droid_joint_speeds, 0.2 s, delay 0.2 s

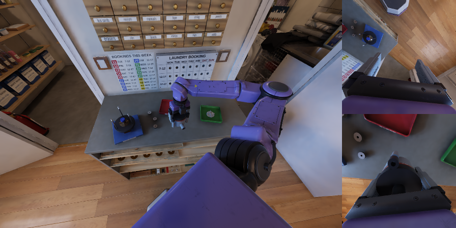R joints 133 86 43 126 59 102 24, 393 -344 110, 0 1 -100, -28 -96 -1, 85. L joints 152 -1 14 47 44 -133 61, 540 170 484, 0 0 -100, 0 100 0, 94. Torso joints 779. Base. Head -40 50. Camera 109 -50 630, 49 -41 -77, -64 -77 0

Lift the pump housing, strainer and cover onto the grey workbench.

[-0.13, 0.03, -0.20, -0.05, -0.06, -0.34, 0.11, 0.21, 0.00, 0.00, 0.00, 0.00, 0.00, 0.00, 0.00, 0.00, 0.000, 0.000, 0.000, 0.00, 0.00, 0.00]
